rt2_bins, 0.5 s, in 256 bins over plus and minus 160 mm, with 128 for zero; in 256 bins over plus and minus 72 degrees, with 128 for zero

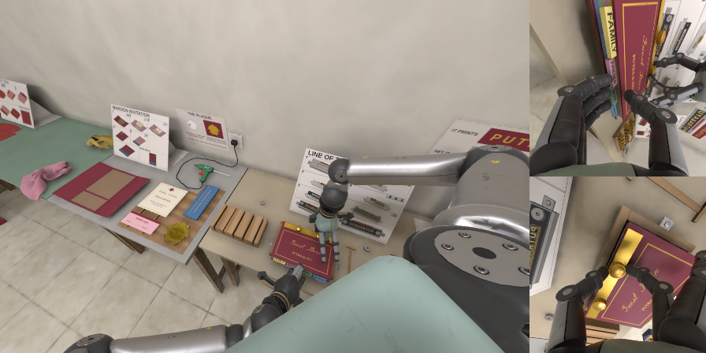R 335 -375 78, -5 1 -100, -95 31 5, 23, tips 0 -22 145, 23 102 129, 0 19 147, -23 102 129. L 258 -231 67, 37 -72 -58, 26 -52 81, 16, tips 0 18 144, 23 -16 147, 0 -16 147, -23 -16 146. Base. Head -26 46. Camera 125 -38 756, 62 -30 -72, -44 -90 0

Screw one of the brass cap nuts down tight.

0 128 128 128 128 128 126 247 128 149 117 128 121 134 128 98 110 128 122 134 128 128 128 128 128 128 222 128 128 128 128 128 128 128 128 128 128 128 128 128 128 128 128 128
